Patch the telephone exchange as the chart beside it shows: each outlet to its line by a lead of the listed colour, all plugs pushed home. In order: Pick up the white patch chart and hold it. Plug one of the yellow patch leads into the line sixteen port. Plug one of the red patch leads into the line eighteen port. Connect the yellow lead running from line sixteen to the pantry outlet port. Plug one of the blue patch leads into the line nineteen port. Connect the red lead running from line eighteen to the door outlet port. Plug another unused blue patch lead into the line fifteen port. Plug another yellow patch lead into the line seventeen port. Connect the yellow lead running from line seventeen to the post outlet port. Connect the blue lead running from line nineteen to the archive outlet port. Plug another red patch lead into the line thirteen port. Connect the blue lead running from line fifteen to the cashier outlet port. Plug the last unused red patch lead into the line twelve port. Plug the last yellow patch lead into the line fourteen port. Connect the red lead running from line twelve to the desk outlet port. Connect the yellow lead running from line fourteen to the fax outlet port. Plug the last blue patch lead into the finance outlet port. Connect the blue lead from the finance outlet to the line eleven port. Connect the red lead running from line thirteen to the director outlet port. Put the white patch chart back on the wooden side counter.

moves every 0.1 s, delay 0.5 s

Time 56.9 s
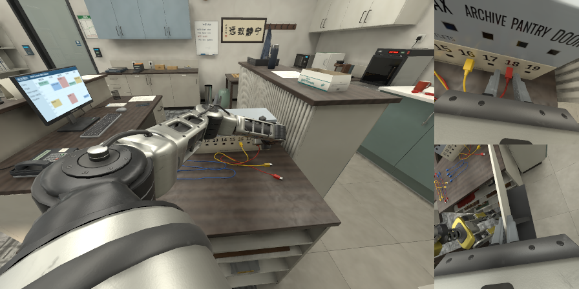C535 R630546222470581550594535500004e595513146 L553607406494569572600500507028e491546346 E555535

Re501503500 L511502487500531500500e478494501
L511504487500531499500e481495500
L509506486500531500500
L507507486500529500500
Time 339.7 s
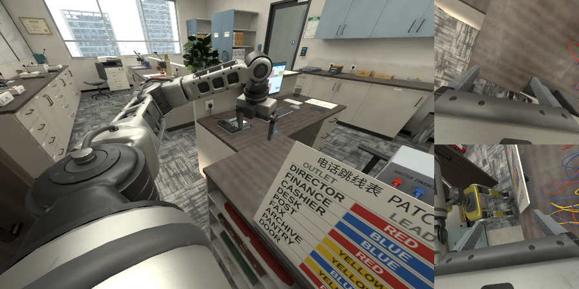C535 R604538234447581525578534553110e599508159 L534567362514598516573500432110e457533349 E555535

hold
hold
hold
hold
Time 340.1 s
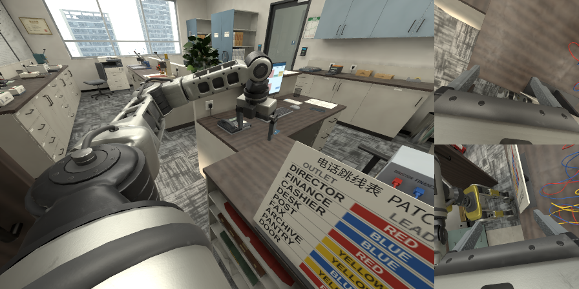C535 R604538234447581525578534553110e599508159 L534567362514598516573500432110e457533349 E555535

done
